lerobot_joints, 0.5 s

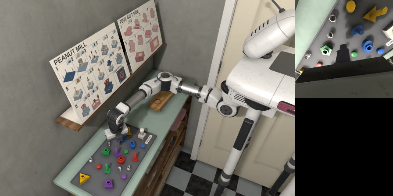R joints -5 93 -93 86 -92 90 -64, 645 418 55, 10 -4 -99, -41 -91 0, 0. Torso joints 613. Base. Camera 43 928 1015, 47 -61 -64, -78 -62 1
{"j1.pos": -5.1, "j2.pos": 93.0, "j3.pos": -92.8, "j4.pos": 86.2, "j5.pos": -92.5, "j6.pos": 90.1, "j7.pos": -64.1, "grip.pos": 0, "t1.pos": 613.4, "forward.pos": 0.0, "left.pos": 0.0, "turn_left.pos": 0.0}

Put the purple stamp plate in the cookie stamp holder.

{"j1.pos": -7.6, "j2.pos": 94.7, "j3.pos": -88.8, "j4.pos": 83.1, "j5.pos": -87.1, "j6.pos": 92.9, "j7.pos": -65.2, "grip.pos": 24, "t1.pos": 613.4, "forward.pos": 0.0, "left.pos": 0.0, "turn_left.pos": 0.0}
